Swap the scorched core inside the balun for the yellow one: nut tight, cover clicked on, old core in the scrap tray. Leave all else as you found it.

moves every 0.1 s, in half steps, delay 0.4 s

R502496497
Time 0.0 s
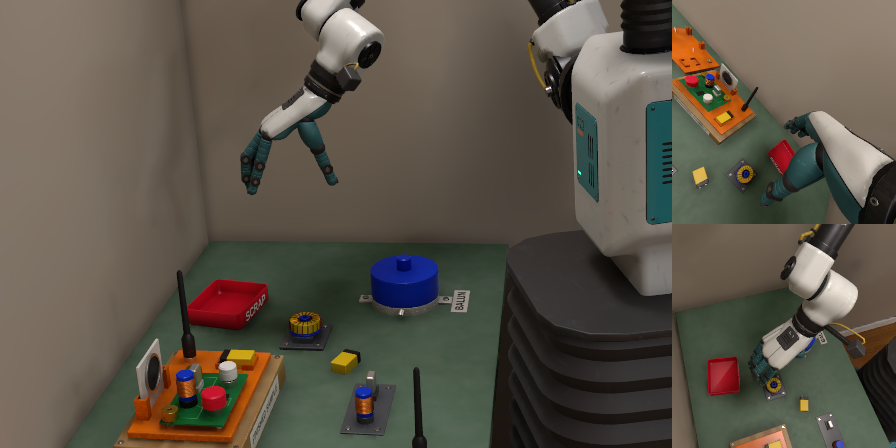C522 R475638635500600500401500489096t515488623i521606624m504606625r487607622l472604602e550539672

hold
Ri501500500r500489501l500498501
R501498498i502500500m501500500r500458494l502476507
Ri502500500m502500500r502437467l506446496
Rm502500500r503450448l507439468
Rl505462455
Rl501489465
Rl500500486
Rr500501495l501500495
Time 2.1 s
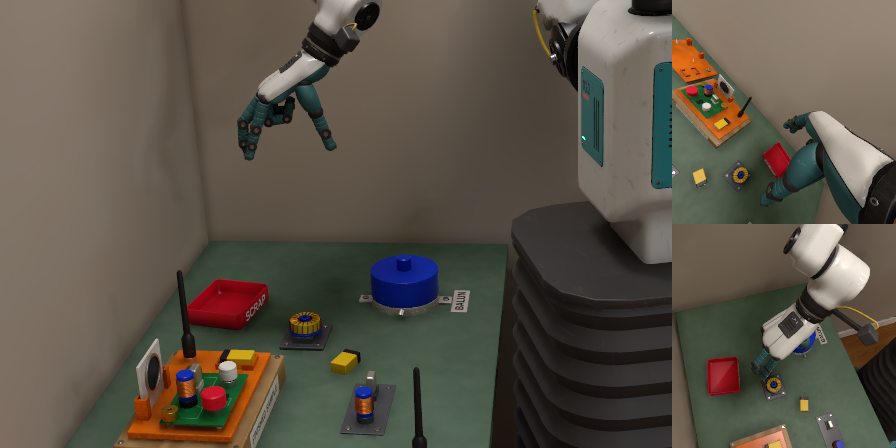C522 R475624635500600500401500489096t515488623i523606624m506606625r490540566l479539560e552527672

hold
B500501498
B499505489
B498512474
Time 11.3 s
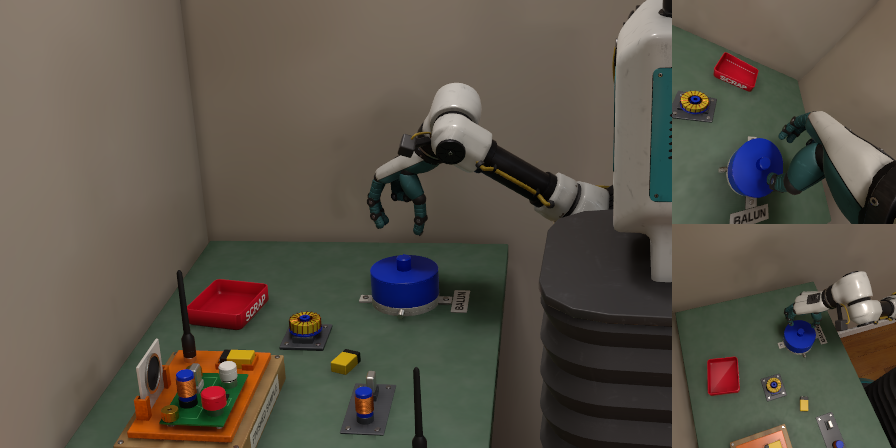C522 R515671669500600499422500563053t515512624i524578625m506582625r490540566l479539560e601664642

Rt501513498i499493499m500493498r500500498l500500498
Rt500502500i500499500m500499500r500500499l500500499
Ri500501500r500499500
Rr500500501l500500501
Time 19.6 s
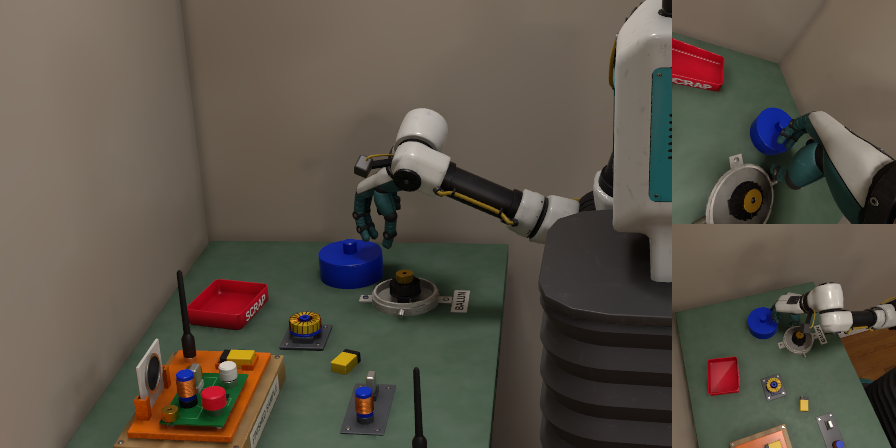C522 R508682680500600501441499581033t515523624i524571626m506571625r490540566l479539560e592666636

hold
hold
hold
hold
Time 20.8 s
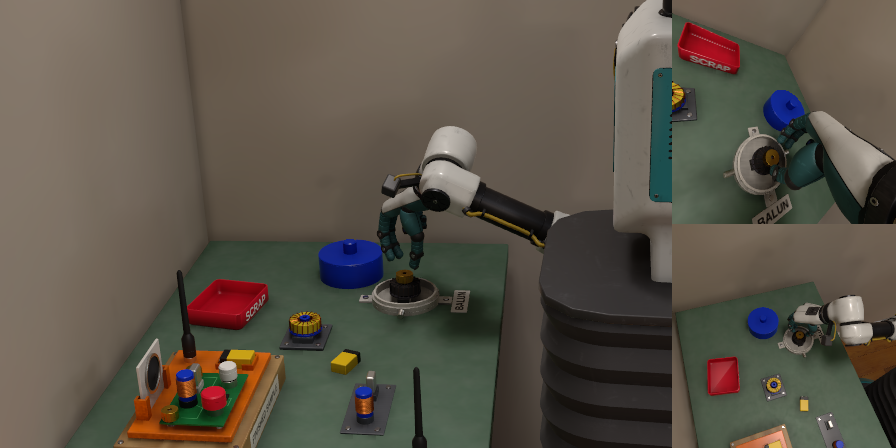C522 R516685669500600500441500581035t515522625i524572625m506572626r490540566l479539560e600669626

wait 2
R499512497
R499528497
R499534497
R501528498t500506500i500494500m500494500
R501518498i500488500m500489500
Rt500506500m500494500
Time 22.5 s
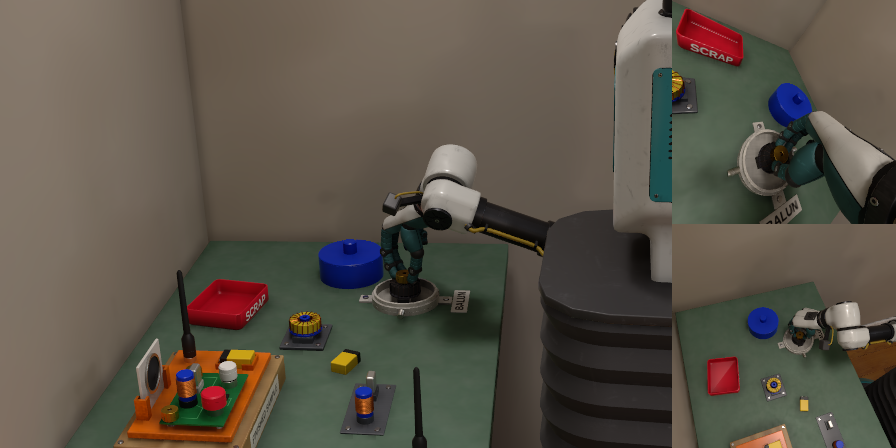C522 R516692669500600500441500581019t515529624i524564625m506563625r490540564l479539558e602670624

R500498500500398500500t501519494m500492497r500501497l500500498
R500498500499392502500t501522493i499489497m500491497l500500498
R500498500497394501500t501524491i498487496m499490496l500500498
R500498500498394499500t502527490i498486495m499488495r499501498l500501498
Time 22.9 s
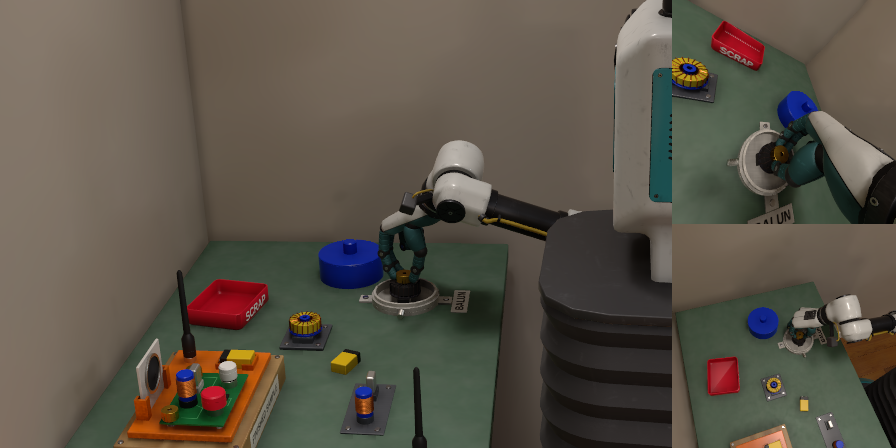C522 R516692669500600500421500561020t516529624i524564625m506563625r490540560l479540555e608668630

R498498499500398500500t502526490
R498498499500398500500i498485495
R498498499500398500500r500502499l500501499
R498496499498396499500
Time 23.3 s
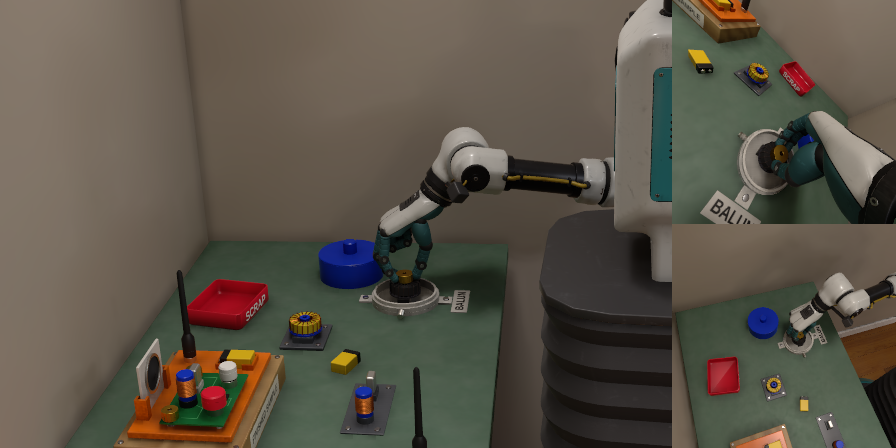C522 R516692669500600500400500494019t516530624i524564625m506563625r491541558l479540552e618653657

R498496499498398499500
R498496499498410499500t501522492i497487496m500489496
R498496499500430500500t500514496i498492498m500493498
R499496497500456500500t500502500i500498500m500499500
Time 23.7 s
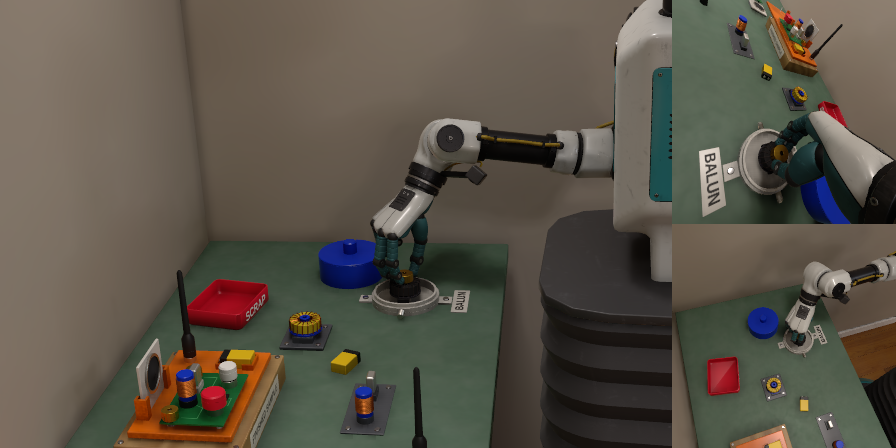C522 R516692669500600501426501433019t516530624i525564625m505563625r490542556l478542551e611645667

R501498498500486500500t500498500i501501500m500502500
R501498498501526498500t500497500i500503500m500504500
R503498499501560498500t499494499i500506499m500507499r500499501l500499501
R503498499503590499500t499494500i499507500m500507500r500499502
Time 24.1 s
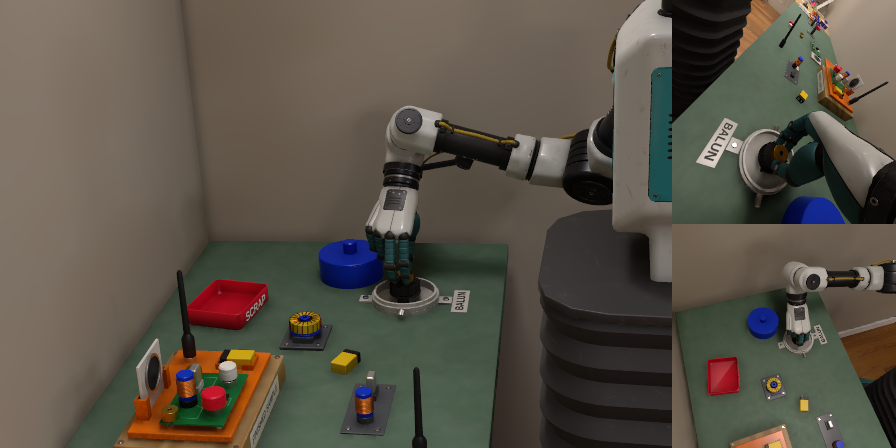C522 R516692669500600499472499404020t516530624i524565626m505563625r490543556l478542551e593649663

R504498498502604501500t499496500i499503500m501504500r500498506l501498505
R502496497501606503500r500499504l501499504
R500496496499602502500t499500500r500499506l501499506
R499496494499600502500r500499505
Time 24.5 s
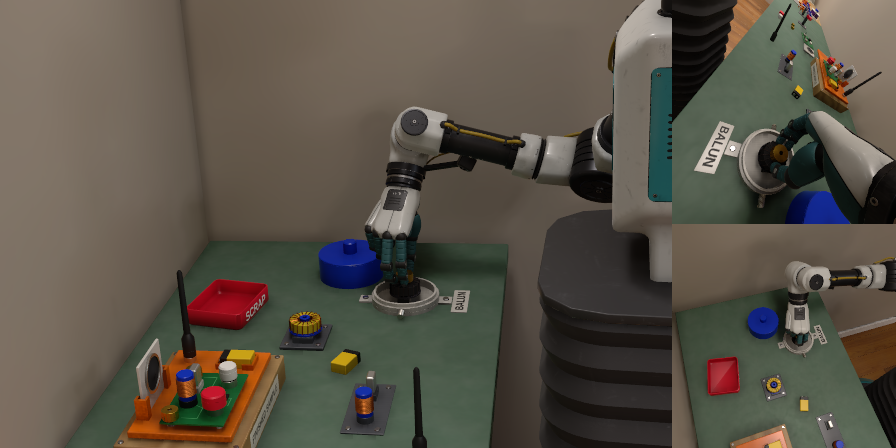C522 R516692670501600500453500412030t516524624i524569625m505569625r490542556l478541551e595649664

R499498494499600502500l500499503
R498498496502602501500
R499498497503606499500r500500501l500500501
R499498497503612499500
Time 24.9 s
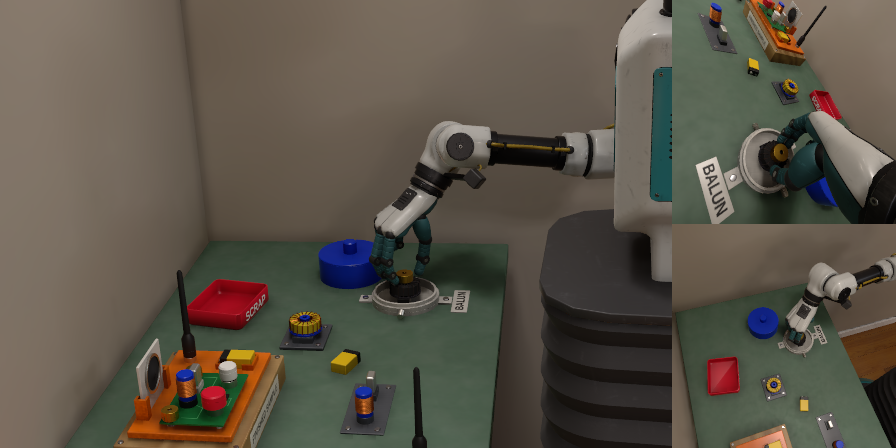C522 R516692670501600500407500462035t515522624i524571625m506571625r490541563l479540557e614645667

R499498497503614499500
R498498496501616498500
R498498496501614498500
R498498496501616498500
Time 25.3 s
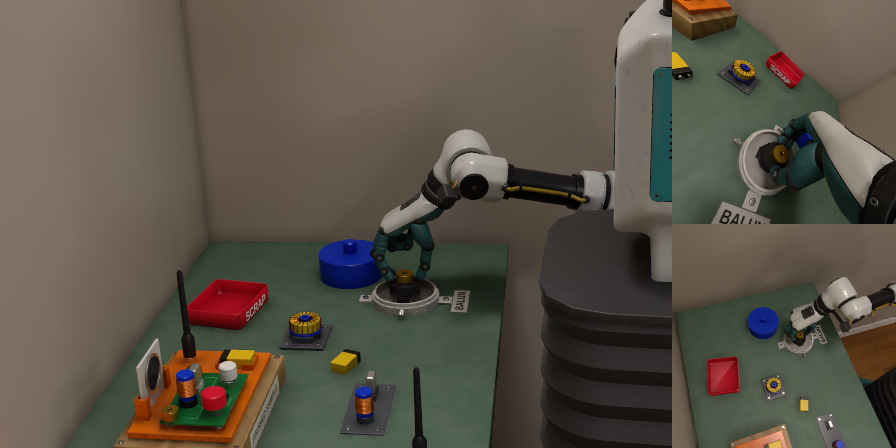C522 R516692669500600499404500529035t515522624i524571625m506571625r490540566l479539559e617657651

R498498496501614498500
R498498496501606498500
R498496496501590498500i500499500m500499500
R499496497499564497500t500511500i500489500m500489500
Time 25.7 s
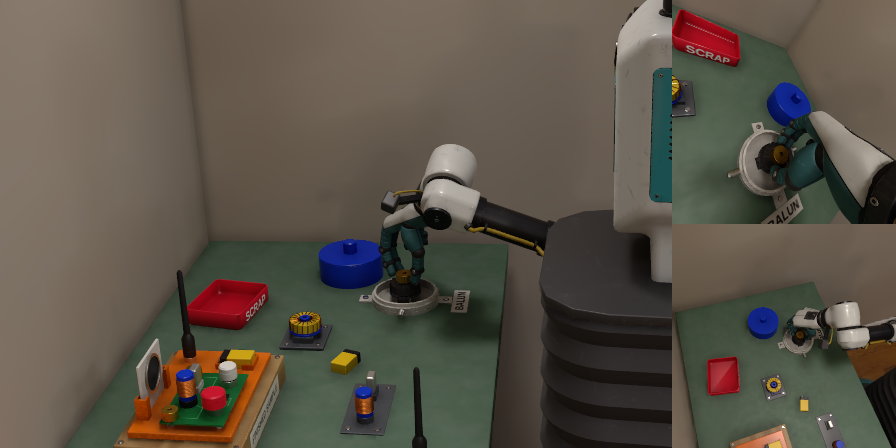C522 R516692669499600499451500587035t515522624i524571625m506571625r490540566l479539559e602670624

R499496497499540497500t501507499i500496499m500497499r500500499
Rt500504500i500495500m500496500r499500500
R500496496501500498500t501504499i500497499m500496499
R502496497500478500500t502515496i499491498m499491497r500500498l500500498
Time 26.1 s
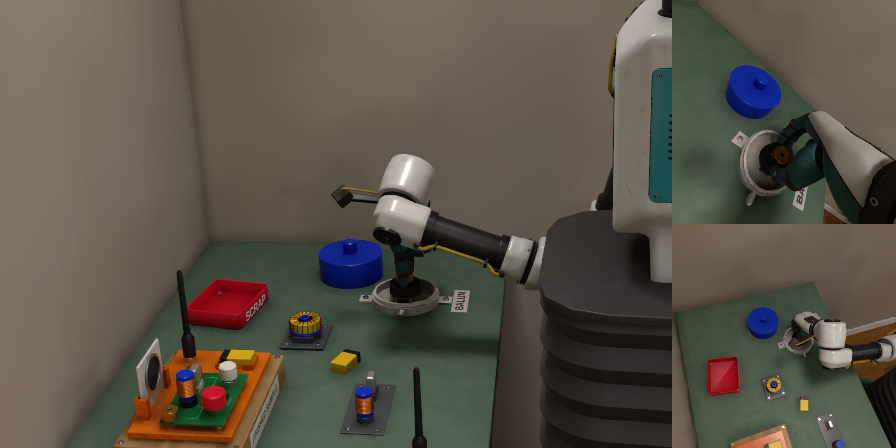C522 R516692669499600500515500599033t515522624i524570626m506571625r490540566l479539559e584669614

R501498498500454500500t503525492i498487496m499487495r501500497l501500497
R501498498500426500500t502526490i498486495m499486494
R501496498500404500500t501522493i498488496m500489496r500500497l501501497
R503496499500392500500t501518494i499490497m500491497r500500497
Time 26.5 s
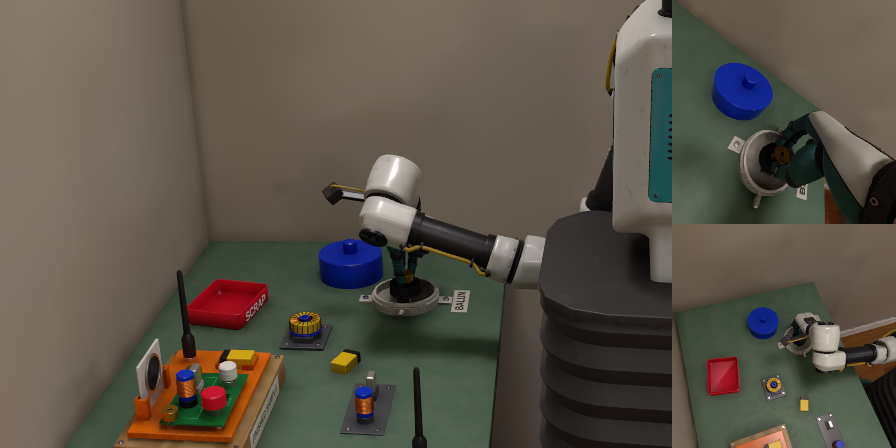C522 R516692669500600500525500597022t515528624i524564625m507566626r489540566l478539559e579668614

R503496499502388501500t501520493i498489496m500490496l500500498
R503496499501388503500t501524491i498488496m500489495r500500497l500500498
R502496501499388502500t501527490i498487496m500488495l500500498
R502496501500388500500r500501497l500501498
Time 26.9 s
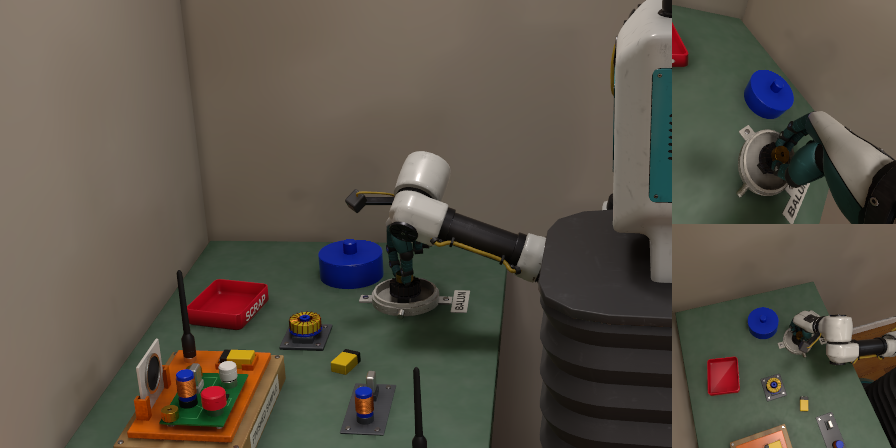C522 R516692669500600500474500597020t516529624i524563625m506564625r490540562l479540556e590670615

R500496500500390500500l500501498
R500498500500394500500i497486495
R499498502498396499500t501526490r499501499l500501499
R499498502498398499500
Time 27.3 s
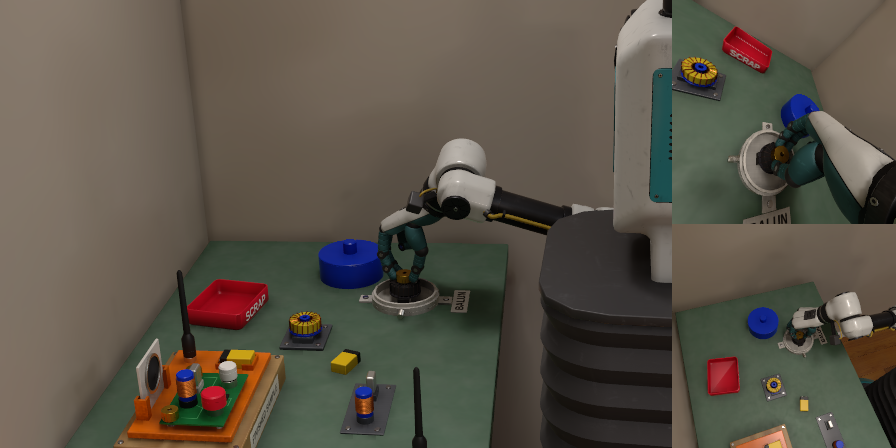C522 R516692669500600500415500552019t516529624i524563625m506564625r491540559l479540553e610667634

R499498502498400499500
R499498502499400502500t500526490r500502499
R498498503498396499500
R498496503498394499500
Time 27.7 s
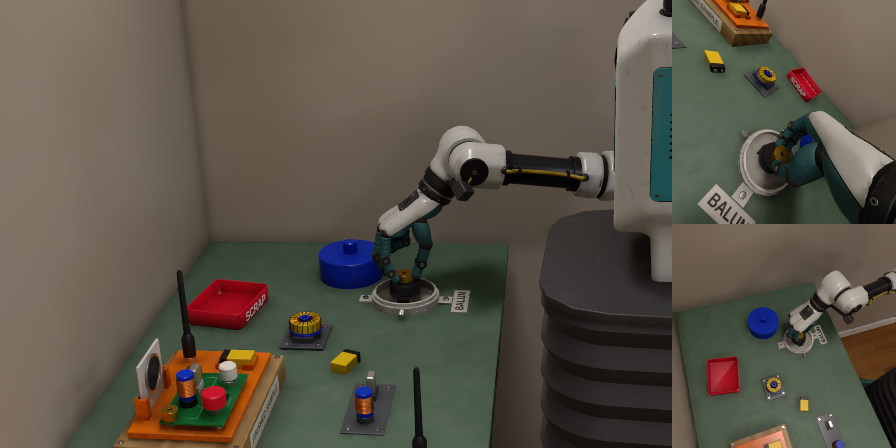C522 R516692669500600500401500484019t516530624i524563625m506564625r490541557l478542551e618651659

R497496501498404499500
R497496501500418500500t500519493i498489496m500490496
R497496501500446500500t500507498i499496499m500497499
R497496501501468498500t500499500i500501500m500501500
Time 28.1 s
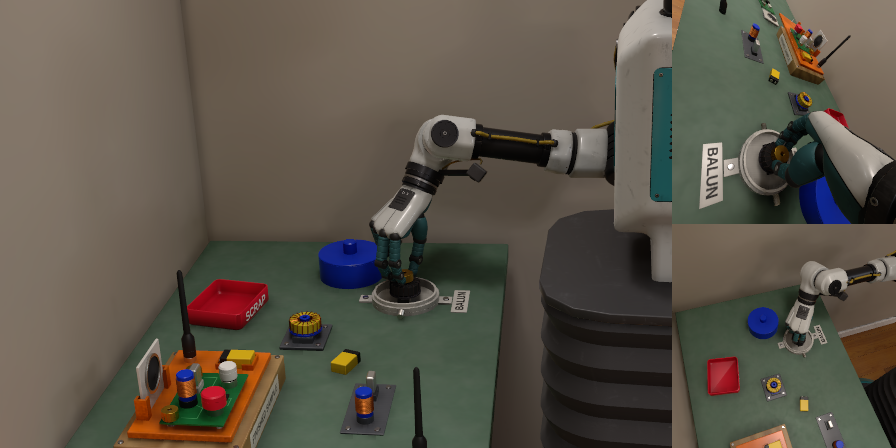C522 R516692669500600500433500426019t516530624i524563625m506564625r490543556l478542551e608646667

Rt500497500i500503500m500503500
R498498499501496498500t499495500i500504500m500505500
Rt498494500i499506500m500506500r500498504l501498502
Rl500499503
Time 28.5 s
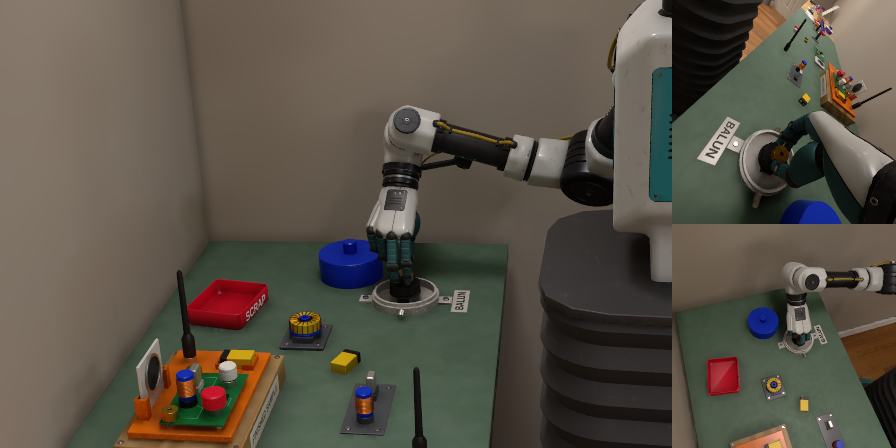C522 R516692669499600499475499403021t517529624i524564625m506565625r490543556l478542551e592649663

R501496498t499498501m500502500r500498507l500498506
hold
Ri500499500r500500504l500500503
R504496498r500500502l501500502
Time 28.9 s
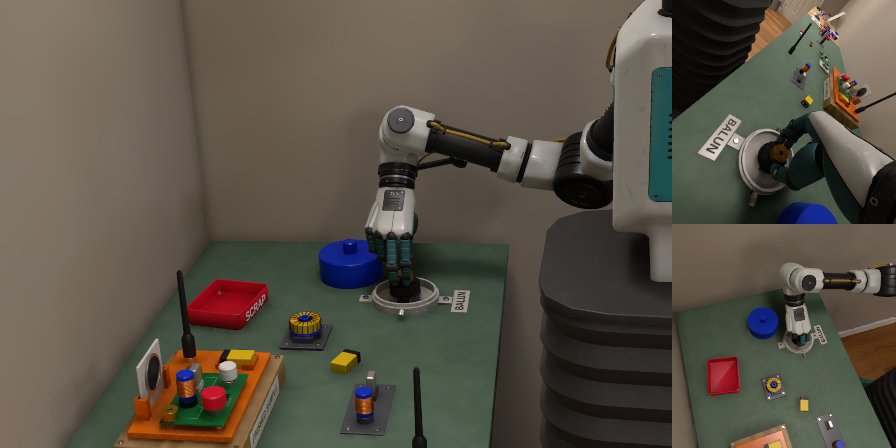C522 R515692669500600500479500402032t515523624i524570626m506571625r490542558l479541552e589650662

Rr500500502
hold
R501496498r500500501l500500501
hold
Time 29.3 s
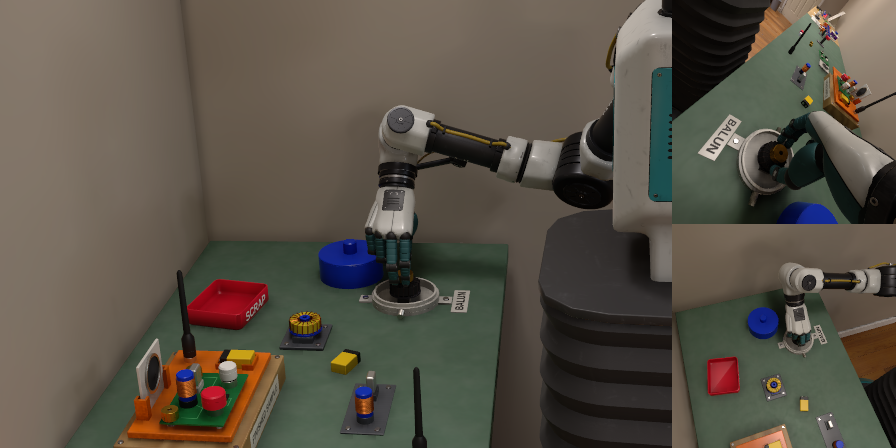C522 R515692669500600500479500402035t515522625i523571626m506572625r490541564l478540558e589650662

hold
R501498498500526500500
R501498498500556500500
R506498499500586500500
R504496498500600500500
R504496498500606500500
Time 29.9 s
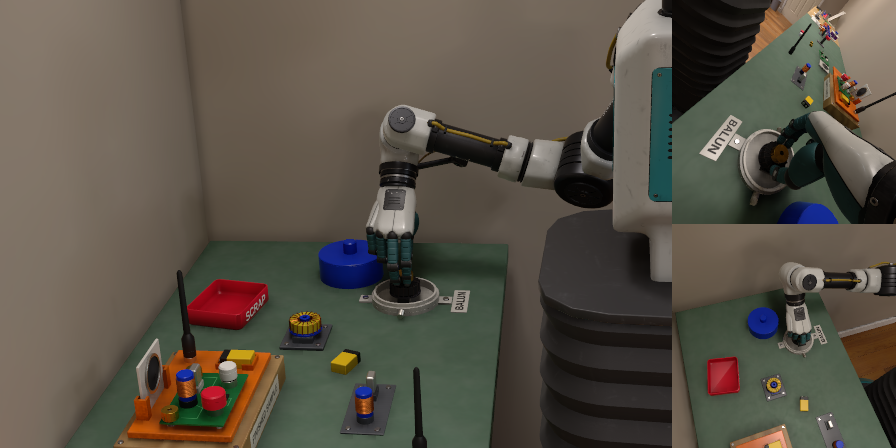C522 R516692670500600500478500402034t515522625i523571626m506572625r490540566l479539559e589649662

R500496496501604503500
R500496496501602503500
R499496494501600503500
R498498496500602500500
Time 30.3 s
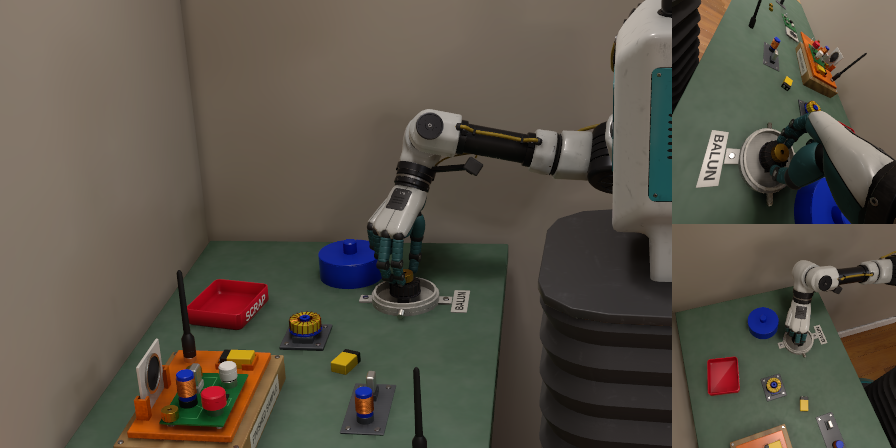C522 R516692670501600500435501424034t515522625i523571626m506572625r490540566l479539559e605646667

R498498496500604500500
R499498497501608498500
R499498497503612499500
R498500496501614498500
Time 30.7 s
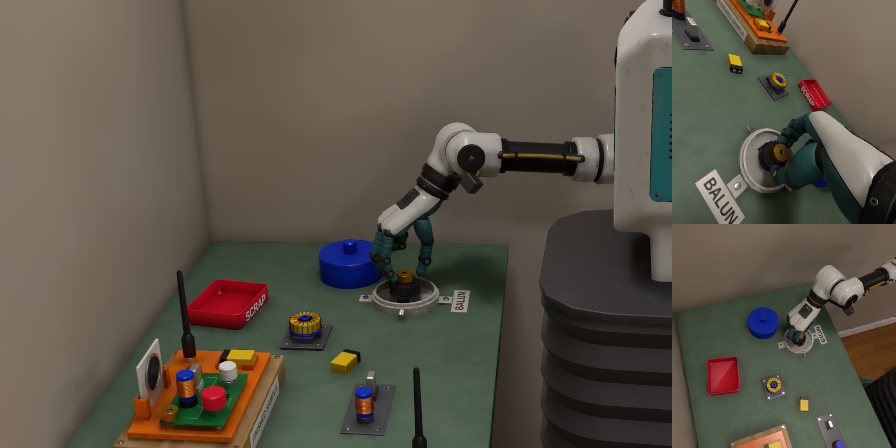C522 R516692670500600500402500481034t515522625i523571626m506572625r490540566l479539559e619647664

R499500494501616498500
R498500496502616497500
R498498496500616496500
R498498496500608496500
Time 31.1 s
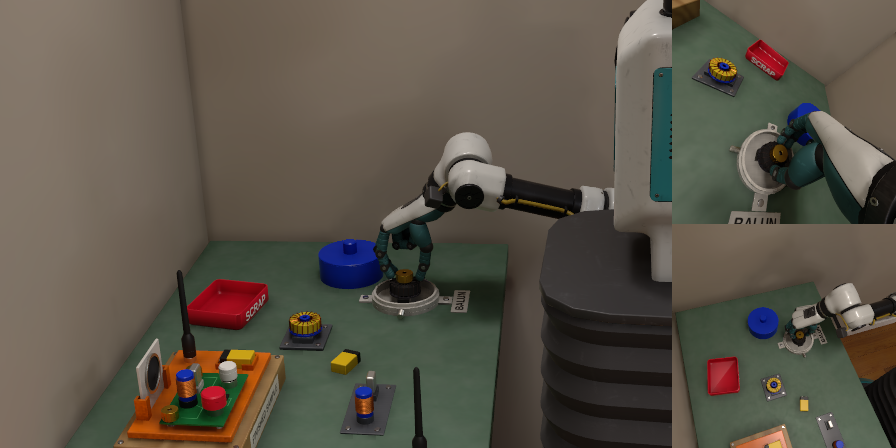C522 R516692669499600499413500550034t515522625i523571626m506572625r490540566l479539559e613664640

R499498497501594498500
R500498496501572498500t500507500i500490500m500490500
R500496496501548498500i500489500m500489500
R499496497499524497500t500506500i500494500m500494500
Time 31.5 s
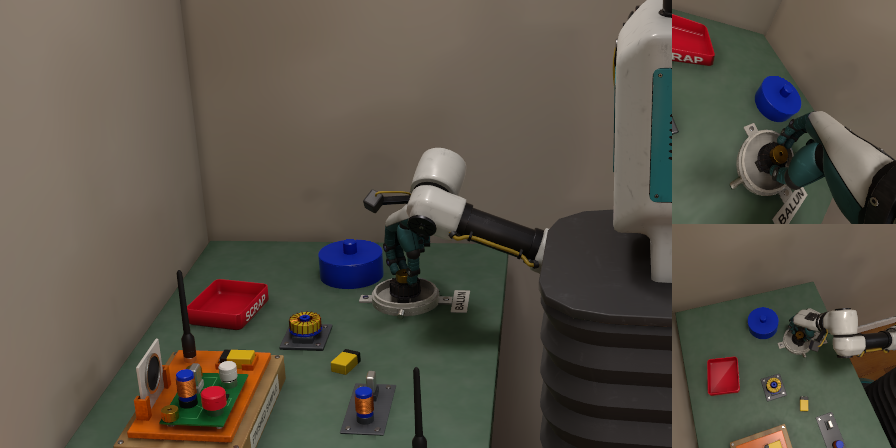C522 R516692669499600500472500596034t515522625i523571626m506572625r490540566l479539559e594670617

R499496497498504499500t500504499i500497499m500498499
R500498496500486500500t502515496i499493498m500494497r500500499l500500499
R502498497500460500500t503525492i498487496m499488495r500500497l501500497
R501496498500434500500t503529489i498484494m499486493
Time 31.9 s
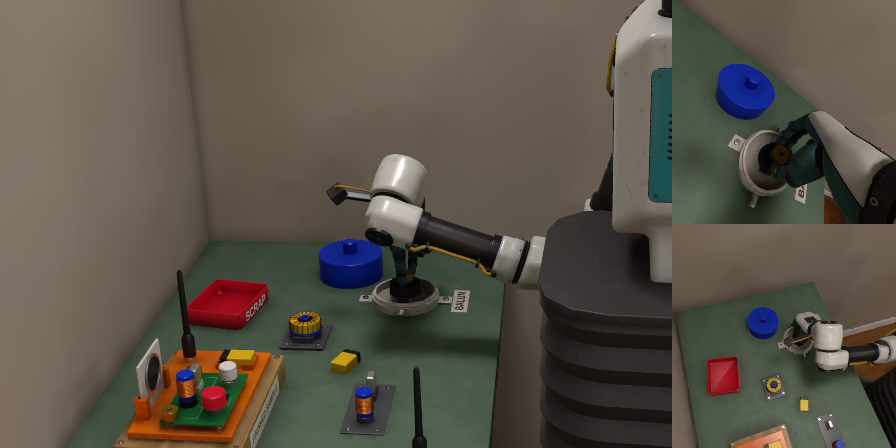C522 R516692669499600501523500597024t515526625i524564626m506565626r490540566l479539559e581668614

R503496499500410500500t503527490m499486494r500500497l501501497
R503496499500396500500t503528489i497483494m500486494r500500497l500500498
R503496499500388500500l500500498
R503496499502388501500r500500497l500500498
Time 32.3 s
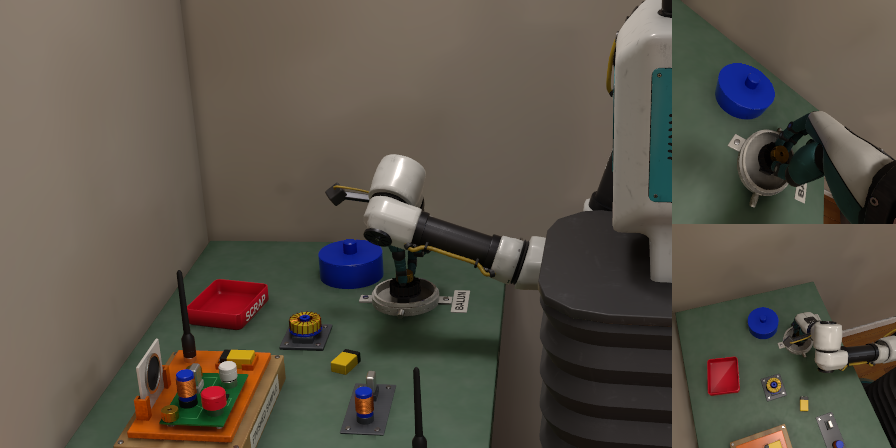C522 R516692669500600500517500599020t515529624i524564626m506564625r490540565l479539558e582669614

R501496498501386503500
R501496498499386502500r500501497l500501498
R501496498498390499500
R501496498498392499500
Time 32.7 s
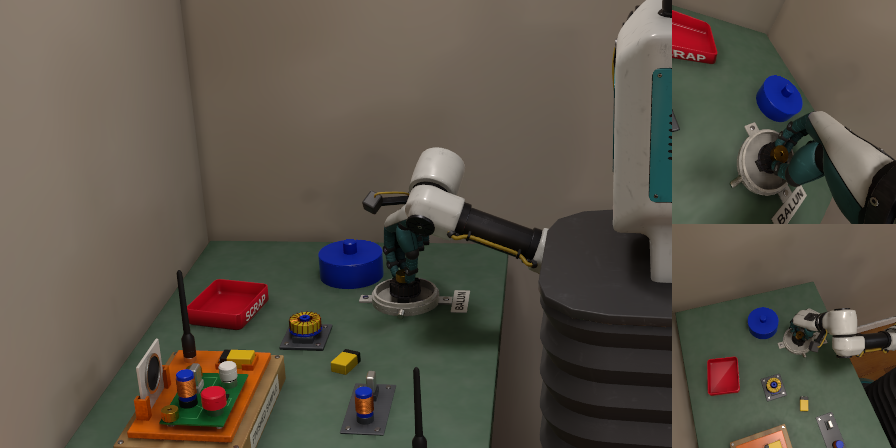C522 R516692669500600500453500588019t515529624i525563626m506563625r490540561l479540555e598670621

R501496498500394500500r499501498l500501498
R503496499500396500500
R502498501498400499500
R502498501498400499500
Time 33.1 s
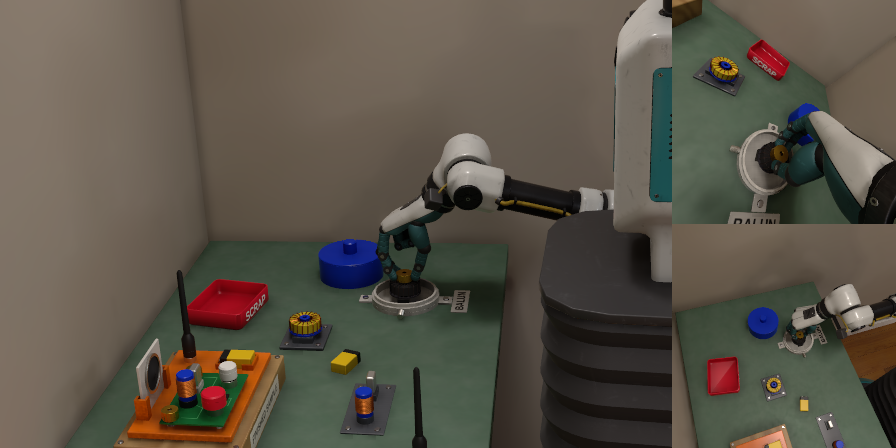C522 R516692669500600500405500532019t516529624i525564626m506563625r490541558l478541553e616660646

R502498501498398499500
R502496501498392499500
R500496500498398499500
R500496500498412499500t502525491i497484494m499487494r500501500
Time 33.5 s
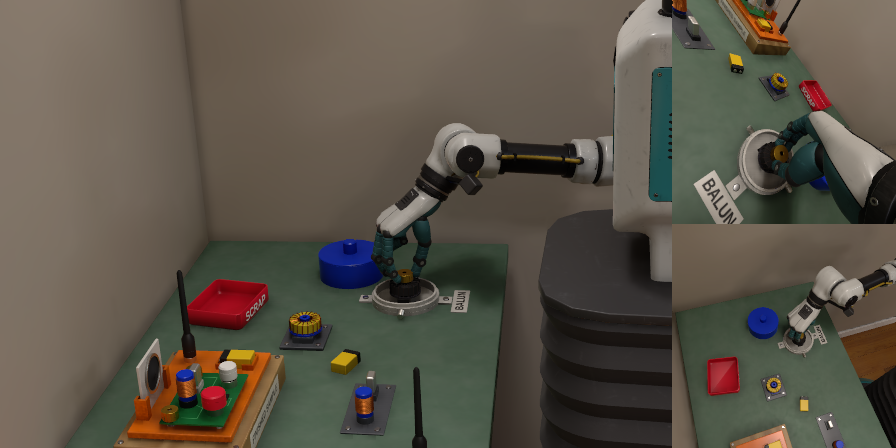C522 R516692669500600501407500464019t515530624i525564626m506564625r490542556l478542551e616646666

R501496498500440500500t501511497i499493498m500494498
R501496498501464498500t500499500i500501500m500501500r500499500
R503496499501502498500t500498500i500503500m500503500r500499500
R502496501501538498500t500496500i500504500m500505500
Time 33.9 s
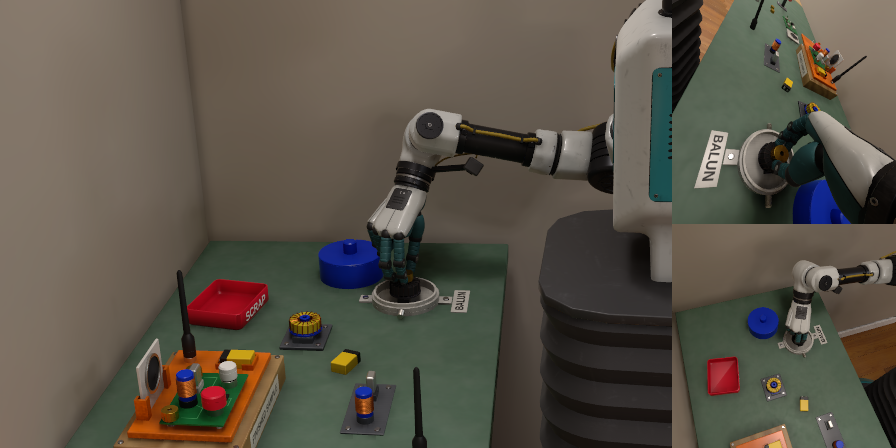C522 R516692669500600500450500413019t515530624i525564626m506564625r490542556l478542551e600647666

R504498500501574498500t500493500i499508500m500508500r500500503l500499501
R504498498500598500500t500495500i499507499r500499503l501498505
R504496498500606500500i499503499m500502500r500499507l500499504
R500494496499604502500l501498504
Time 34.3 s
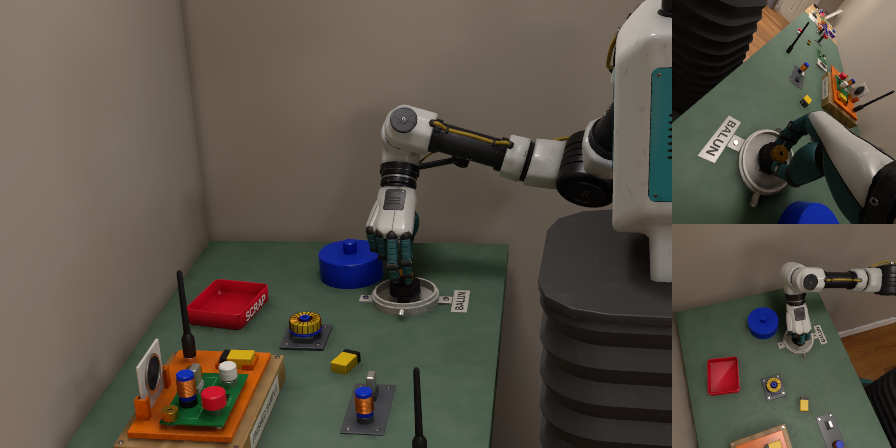C522 R516692669500600500474500403023t515528624i525566626m506565626r490541556l478542551e591649663

R499496494499600502500i500498500r500500503l501499504
R499498494501600503500r500500502l501499504
R499498494502600501500r500500502
R499498497502604501500r500500502
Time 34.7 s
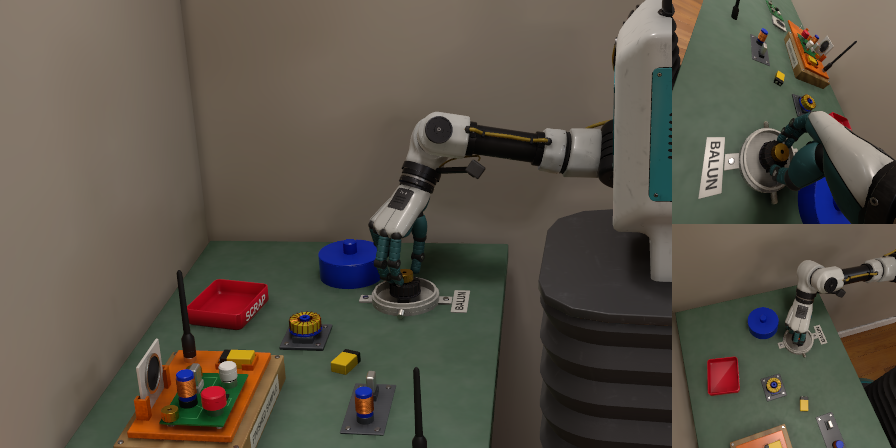C522 R516692670501600500426501433036t515522624i524573625m506573626r490540560l478540554e609645668

R499498497500608500500r500500502
R499498497501612498500
R498498496501612498500
R498500496501614498500
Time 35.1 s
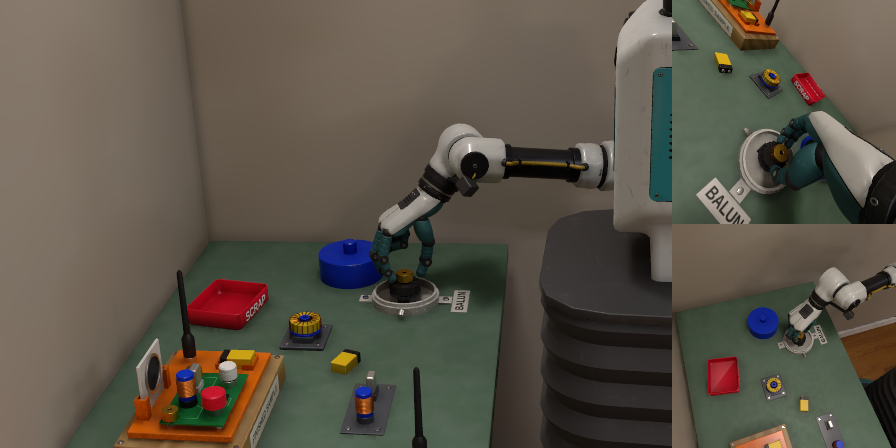C522 R516692669500600500400500493035t515522624i524571625m506571626r490540564l479539559e619650661

R498500496502614497500
R498500496500616496500
R498498496499612497500
R498498496501600498500
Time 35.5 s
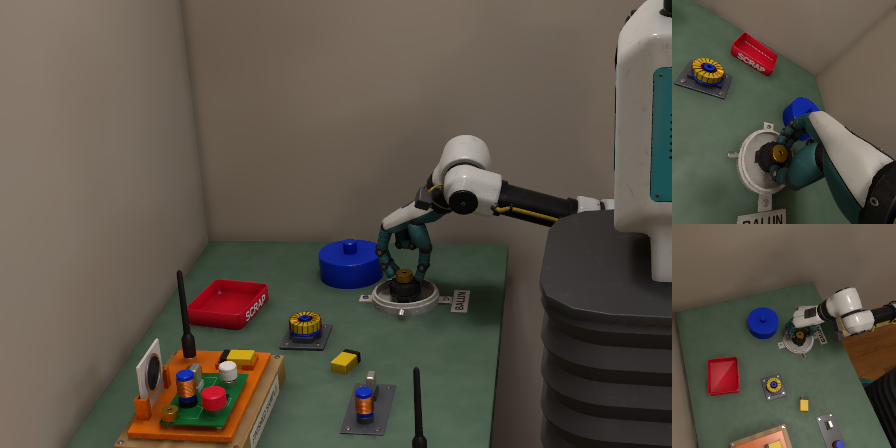C522 R516692669499600499421499561035t515522624i524571625m506571626r490540566l479539559e610666634

R500498496501582498500t500506500i500495500m500494500
R500498496499554497500t500502499i500498500m500498499
R500496496499530497500t500511498i499495499m500494498r500500498l500501499
Rt500504500i500496500m500495500r500501500l500500501
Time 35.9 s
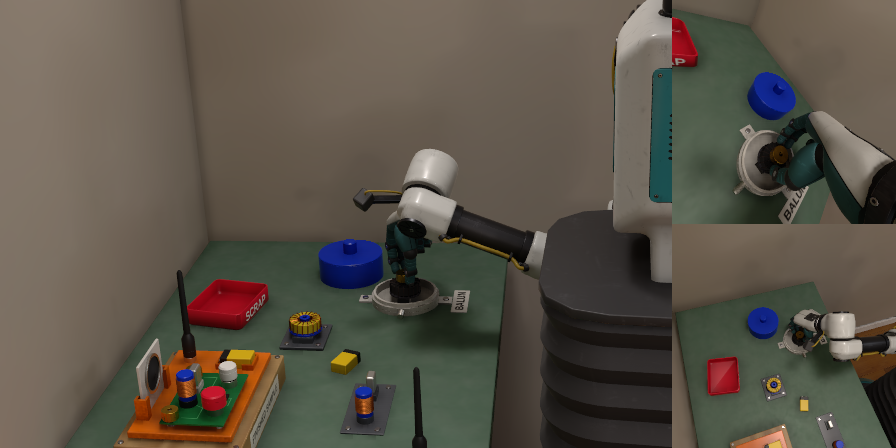C522 R516692669499600500484500599035t515522624i524571625m506571626r490540566l479539559e591670616

R499496497500504500500t500501501m500497501r500500501l500500501
Rt500499500i500501500m500501500r500500501
R501498498t501511497i499497499m500496498r500500498l500500498
Rt502522493i498492497m500491496r500500497l501500497
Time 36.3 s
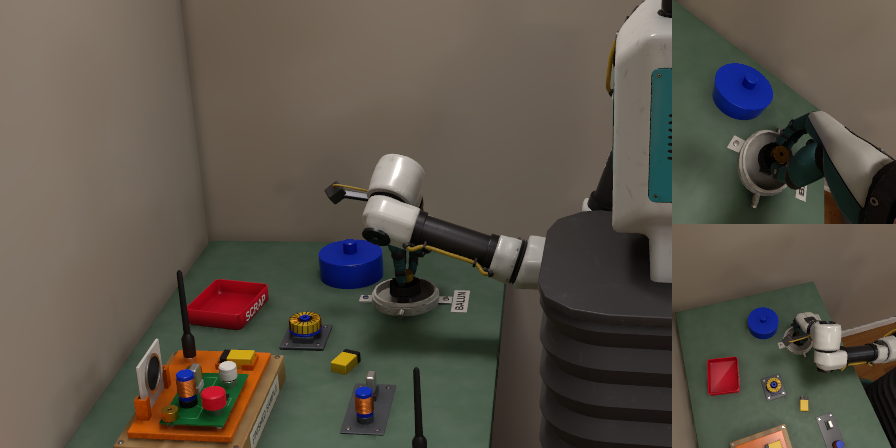C522 R516692669500600500526500597026t515526624i524568625m506568625r490540566l479539559e580668614

R501498498501484498500t502518495m500492497r500500497
R501498498501454498500t501518494i499492498r500500497l501501497
R503498499500424500500t501518494m499492497r500500497
R503496499499402502500t501520493i499491497r500500497l500500498
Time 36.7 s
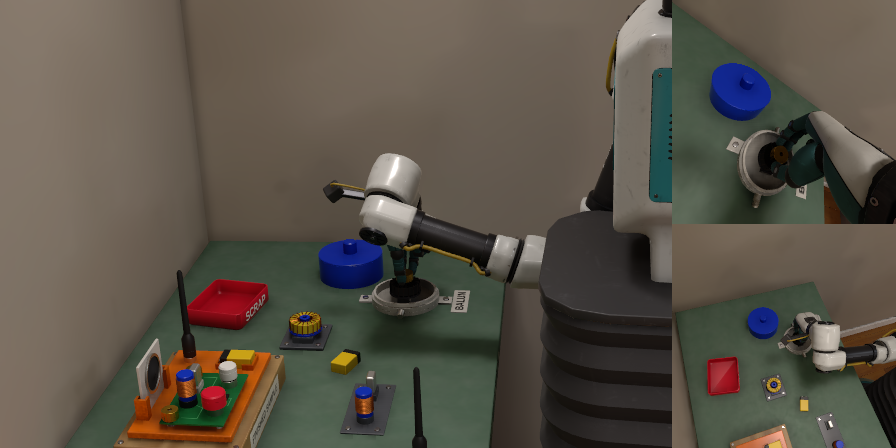C522 R516692669500600500527500596023t515528624i524566625m506565625r490540566l479539559e579668614

R502496501500392500500t501522492i499490497m500490496r500500497l500500498
R502498501502386501500t501524491i499489496l500500498
R502498501502386501500i499489497m500490496r500501497l500501498
R502496501499386502500l500501498
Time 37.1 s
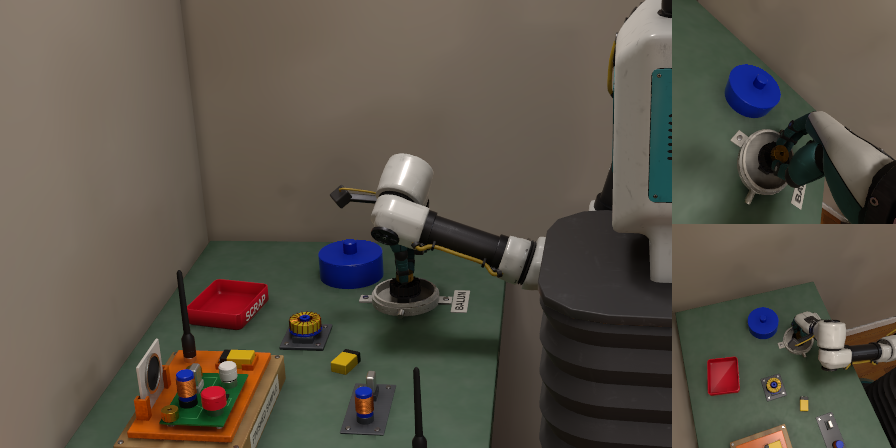C522 R516692669500600500502500600020t516530624i523565625m506564624r490540562l479540556e586669614

R500496500500388500500
R500498500500390500500r499501499l500501499
R500498500500394500500
R500498500497396501500
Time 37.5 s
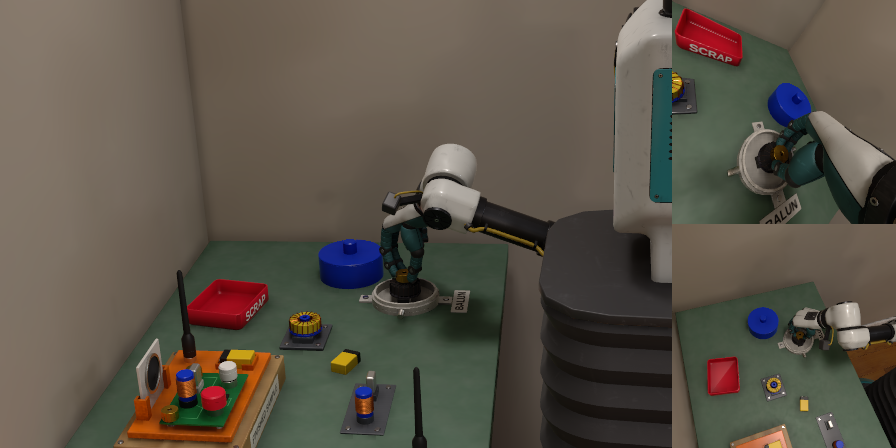C522 R516692669500600501434500575020t516530624i524565624m506564624r490540559l479540553e605669627

R500498500498396499500r500501499l500501499
R500498500498398499500
R498498499498400499500
R500498500498396499500
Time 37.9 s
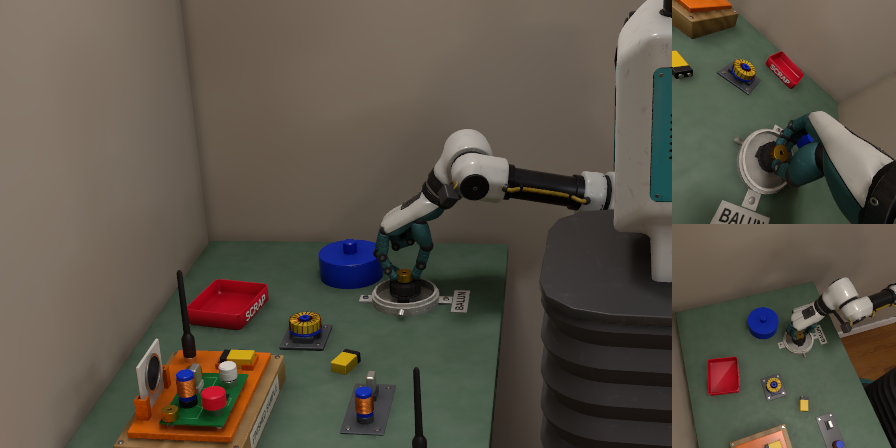C522 R516692669500600501401500512019t516531623i524565625m506564624r490542557l478541551e618655654

R498498499498392499500
R498498499498402499500
R499496497498418499500t501518494i498490497m500490496
R499496497500444500500t500507498i499496499m500496499
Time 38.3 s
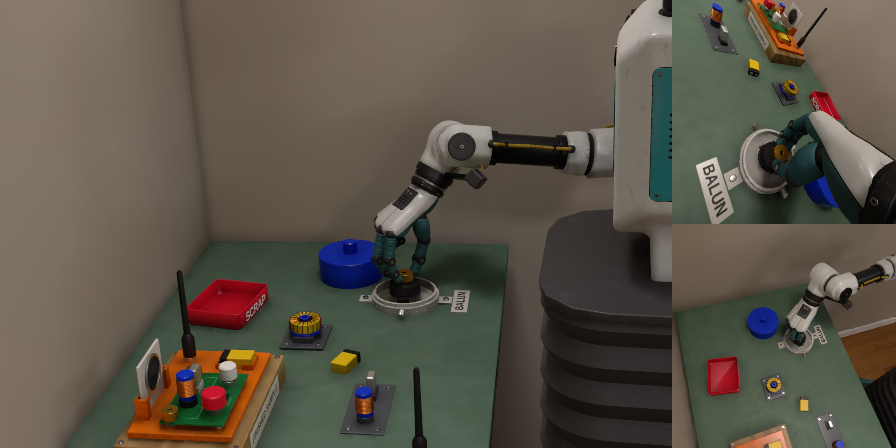C522 R516692669500600501415500447019t516531623i524565625m506565625r490542556l478542551e613644668

R501496498500470500500t500499500i500501500m500501500
R501498498500510500500t500498500i500503500m500503500
R503498499501546498500t500496500i500505500m500505500
R503498499503582499500
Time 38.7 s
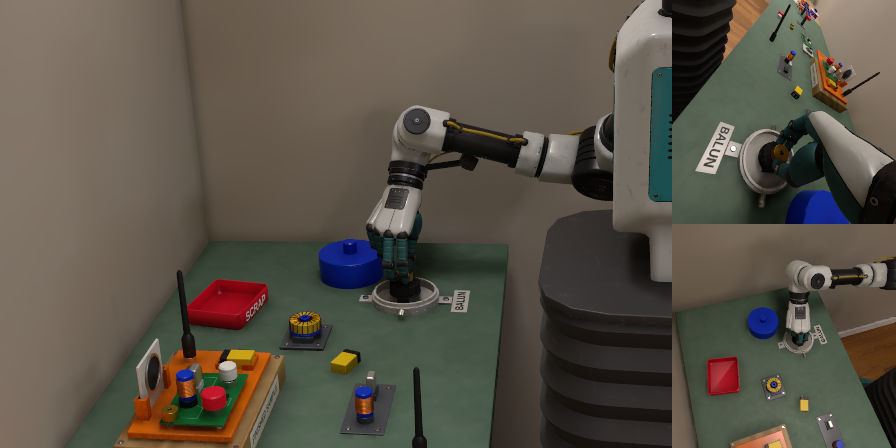C522 R516692670500600499465499407020t515531623i524565625m506565625r490542556l478542551e594648664

R504496498502600501500
R503496495501606503500t500497500r500500503l500498503
R500496496499606502500m500501500r500499504l500499503
R499496494499602502500r500498507l501498506
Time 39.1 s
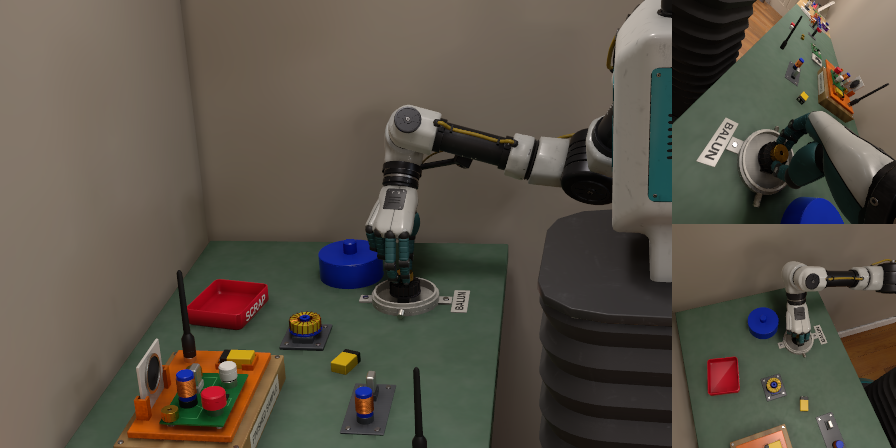C522 R516692670500600499465500407026t516528624i524569625m506568625r490542556l478542551e594649664

R498496496499598502500t500498501r500500504l501499503
R499496494502600501500r500500503l501498503
R498498496502604501500r500500502l501499503
R499498497503610499500r500500502
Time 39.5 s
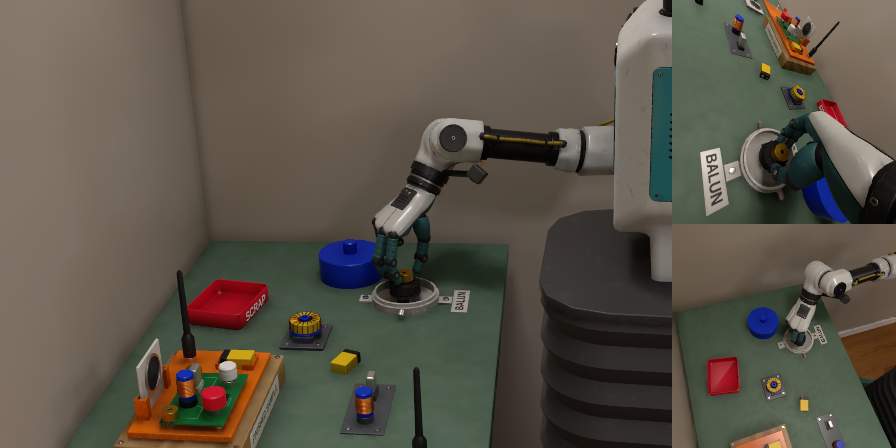C522 R517692670501600500414501449032t515524624i524571625m506570625r490542559l478541553e613644668

R499498497503612499500r500500502
R498496496501616498500l500500501
R498498496501616498500r500499501
R498498496501616498500r500499501
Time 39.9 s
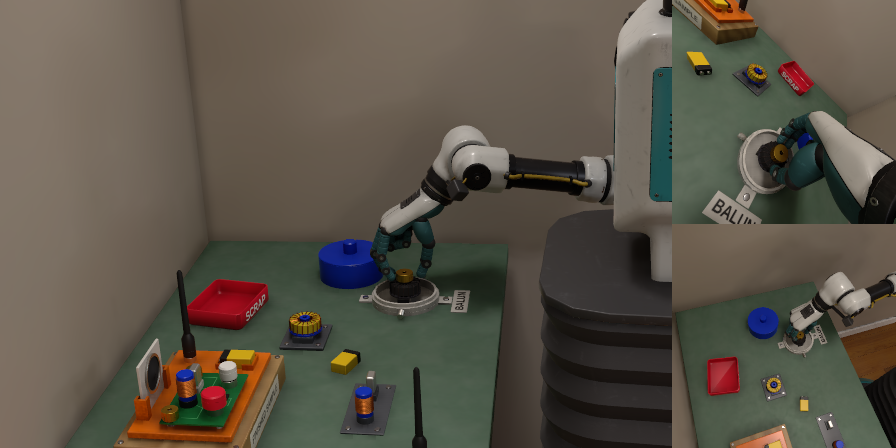C522 R516692669500600499401500513034t515522624i524571625m506571625r490541563l479539557e619655654

R498498496501616498500
R498498496501610498500
R498498496501596498500
R498496496501574498500t500509500i500493501m500493501
